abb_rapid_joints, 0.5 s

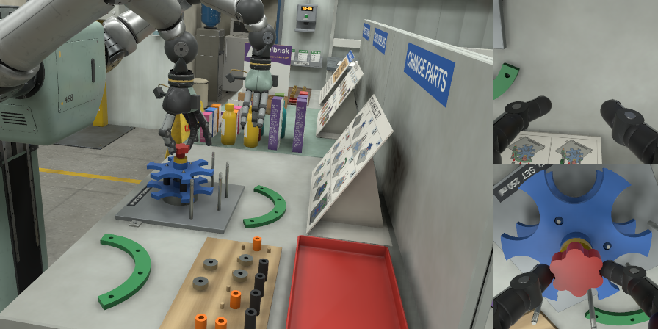R joints 125 12 -102 118 -70 27 135, 389 6 156, 0 0 -100, 46 89 0, 38, tips 0 -28 145, 23 78 145, 0 28 147, -23 78 145. L joints 135 37 -131 101 -72 32 56, 539 267 174, 0 -1 -100, 0 100 -1, 41, tips 0 30 145, 23 -102 129, 0 -28 146, -23 -100 131. Torso joints 673. Base. Camera 704 -1021 495, -13 93 -34, 98 16 6
T_ROB_R: MoveAbsJ [124.7,12.3,-101.5,118.2,-69.9,27.5,135.0], vmax, fine, tool0;
T_ROB_R: g_MoveTo 38.5;
T_ROB_R: Set_thumb [0.0,-28.0,145.0];
T_ROB_R: Set_index [23.0,77.7,144.9];
T_ROB_R: Set_middle [0.0,28.2,146.9];
T_ROB_R: Set_ring [-23.0,78.1,144.7];
T_ROB_L: MoveAbsJ [135.1,37.2,-131.4,100.8,-72.3,31.9,56.0], vmax, fine, tool0;
T_ROB_L: g_MoveTo 40.6;
T_ROB_L: Set_thumb [0.0,30.2,144.9];
T_ROB_L: Set_index [23.0,-102.1,129.4];
T_ROB_L: Set_middle [0.0,-28.1,146.4];
T_ROB_L: Set_ring [-23.0,-100.5,131.1];
Set_torso [672.7];
Set_base [0.0,0.0,0.0];

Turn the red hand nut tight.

T_ROB_R: MoveAbsJ [123.2,12.6,-100.2,118.0,-71.5,27.3,147.6], vmax, fine, tool0;
T_ROB_R: g_MoveTo 44.3;
T_ROB_R: Set_thumb [0.0,-31.6,144.9];
T_ROB_R: Set_index [23.0,78.1,144.8];
T_ROB_R: Set_middle [0.0,31.5,146.4];
T_ROB_R: Set_ring [-23.0,78.4,144.5];
T_ROB_L: MoveAbsJ [135.1,37.2,-131.4,100.7,-72.2,32.0,56.0], vmax, fine, tool0;
T_ROB_L: g_MoveTo 41.3;
T_ROB_L: Set_thumb [0.0,30.4,145.2];
T_ROB_L: Set_index [23.0,-101.5,129.7];
T_ROB_L: Set_middle [0.0,-28.4,146.3];
T_ROB_L: Set_ring [-23.0,-103.6,128.0];
Set_base [-0.1,0.0,0.0];
